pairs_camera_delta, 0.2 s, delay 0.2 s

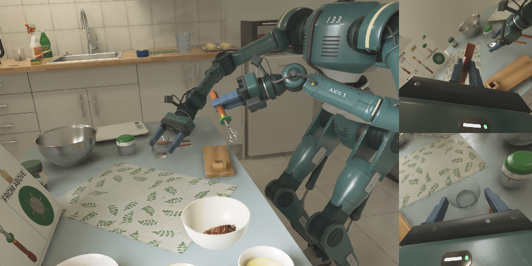R -126 42 1105, -54 76 -35, -72 -21 66, 84. L 50 -75 903, -91 31 27, 39 42 82, 16. Base. Camera 450, -5 -94 -34

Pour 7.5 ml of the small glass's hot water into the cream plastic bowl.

R: position x=+0 y=+0 z=+0 rotation rx=+0.0 ry=+0.0 rz=+0.0 | L: position x=-26 y=-27 z=+20 rotation rx=+32.6 ry=-11.7 rz=-12.4 grip=-16 | base forward=+0 left=+0 turn_left=+0.0
